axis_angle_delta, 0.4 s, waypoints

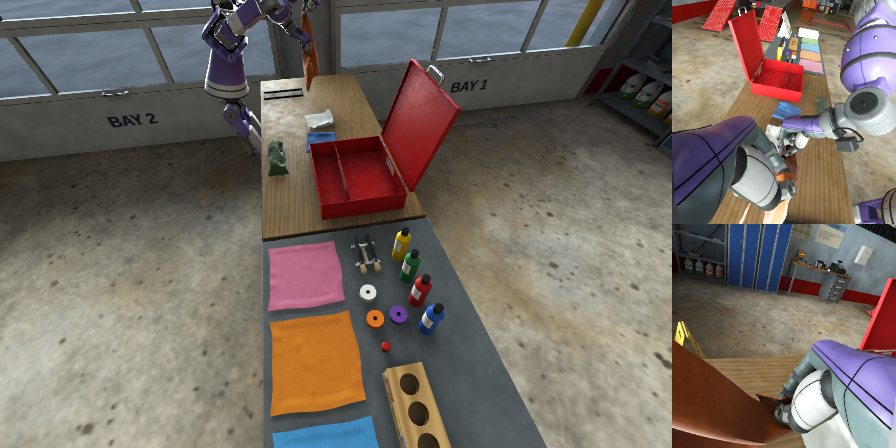R 416 -94 1153, 17 24 -96, 82 -57 0, 0, tips 13 42 123, 17 53 124, 7 45 63, -10 43 56. L 423 38 1307, -63 -4 -77, -35 90 24, 0, tips 16 -40 123, 18 -54 124, 6 -45 63, -10 -43 55. Base. Camera 262 -1851 1734, 10 64 -76, 98 -18 -2

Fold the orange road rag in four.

right position: 0.0 0.0 0.0; gripper: 0.8; thumb: 0.3 -1.2 0.1; index: -0.3 1.1 0.1; middle: -0.1 -0.2 1.1; ring: 0.0 -0.2 0.9
left position: 0.0 0.0 0.0; rotation: -0.51 -0.18 0.84 0.1; gripper: 0.0; thumb: 0.2 -1.5 -0.6; index: 0.2 1.5 -0.7; middle: 0.0 0.0 0.0; ring: 0.0 0.1 0.1
base: 0.0 0.0 0.0
